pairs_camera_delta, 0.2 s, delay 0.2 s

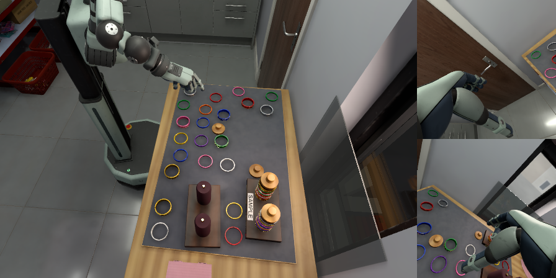R -64 -166 788, 16 40 90, 97 11 -23, 56, tips 13 -7 104, 13 86 105, 5 37 62, -8 34 56. L -6 -610 970, -1 56 83, -98 14 -11, 81, tips 13 10 103, 18 -89 104, 3 -89 105, -11 -90 102. Base. Camera 893, 1 -56 -83

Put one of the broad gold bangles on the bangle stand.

R: position x=-24 y=+70 z=+38 rotation rx=+7.5 ry=+13.3 rz=+9.9 grip=-1 thumb thumb_x=+0 thumb_y=+0 thumb_z=-1 index index_x=+0 index_y=+0 index_z=+0 middle middle_x=+0 middle_y=+0 middle_z=+1 ring ring_x=+0 ring_y=+0 ring_z=+1 | L: position x=+1 y=+0 z=+0 rotation rx=+0.0 ry=+0.0 rz=+0.0 | base forward=+0 left=+0 turn_left=+0.0
